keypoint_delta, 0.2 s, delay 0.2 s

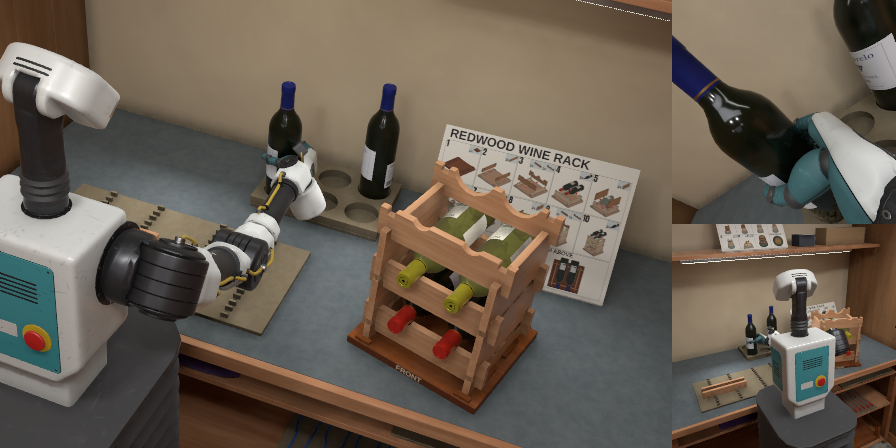R -19 1132 1734, -70 20 69, 70 -1 71, 59, tips 15 8 124, 21 82 125, 4 83 125, -13 87 121, -27 88 109. Base. Camera 1262, 6 61 79, 100 -10 0

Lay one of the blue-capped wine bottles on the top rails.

R502470502510500510489501489t502539492i500479497m500489498r500494500l500496501
